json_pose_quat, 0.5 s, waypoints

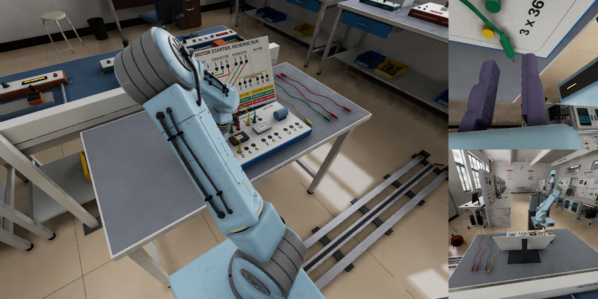R 440 -93 902, -13 21 -97, -85 -53 0, 24. Base. Head -32 49. Camera 6 144 1481, 56 -34 -76, -52 -85 0
{"arm": {"position": [0.440, -0.093, 0.902], "rotation": [0.061, -0.869, 0.479, 0.109], "gripper": 0.024}, "base": [0.000, 0.000, 0.000], "head": [-0.553, 0.859]}

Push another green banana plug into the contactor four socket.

{"arm": {"position": [0.440, -0.089, 0.894], "rotation": [0.066, -0.867, 0.478, 0.121]}}
